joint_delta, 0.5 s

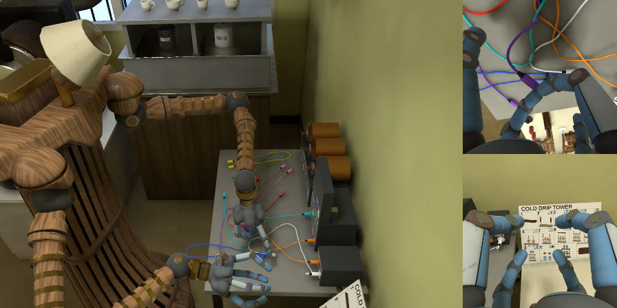R joints 64 71 -112 127 -20 -57 -135, 763 -190 224, 97 17 -17, 1 -71 -70, 77, tips 0 -48 179, 48 0 178, 0 48 179, -48 0 179. L joints 38 86 -102 111 77 -75 -53, 640 85 90, 10 -7 -99, 62 79 0, 0, tips 0 7 161, 115 0 177, 0 -8 162, -116 0 177. Torso joints 351. Base. Camera 921 -841 1328, -27 72 -64, 95 32 -5

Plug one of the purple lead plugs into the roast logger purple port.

R524456426497367676528499t500501500i500500500m500500500r500500500 L553496508549436454885500t500479478i500500500m500533463r499500500 B500500500
